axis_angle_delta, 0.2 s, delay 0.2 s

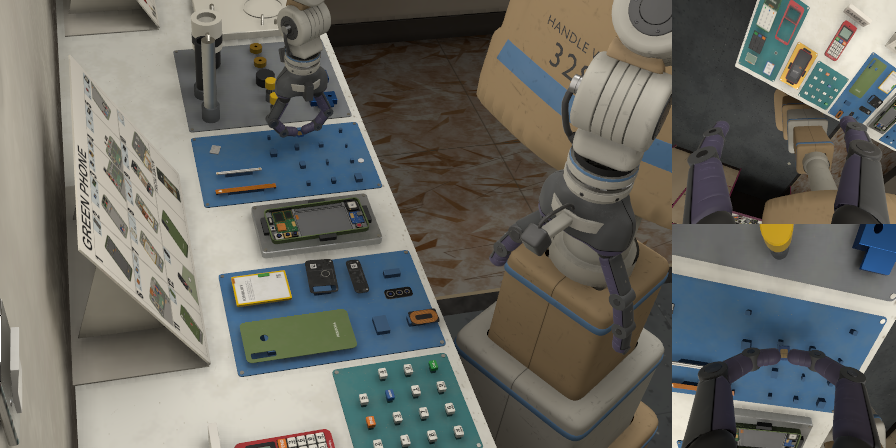R 77 -563 29, 0 0 -100, -93 37 0, 6, tips 0 -12 130, 0 11 131. L 386 136 417, 0 0 -100, 0 -100 0, 126, tips 0 75 146, 0 -74 147. Base. Camera 1002 403 1096, -53 -49 -69, -72 69 6

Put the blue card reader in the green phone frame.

right position: 6.7 6.3 0.9; rotation: 0.01 0.00 -1.00 3.2; gripper: 0.0; thumb: 0.0 0.3 -0.1; index: 0.0 -0.4 -0.3
left position: 0.0 0.0 0.0; rotation: -0.48 0.87 -0.02 0.1
base: 0.0 0.0 0.0
